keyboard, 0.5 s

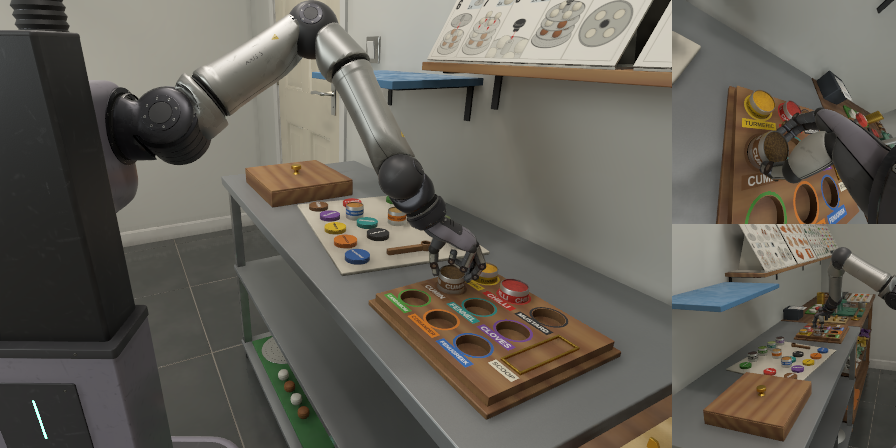R 203 358 652, 3 99 11, 97 0 -24, 40, tips 13 12 104, 20 65 105, 5 64 105, -8 36 47. Base. Camera 416, 0 38 92, 100 0 0

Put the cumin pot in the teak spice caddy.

> d1 f10 w4 k5 j1 x15
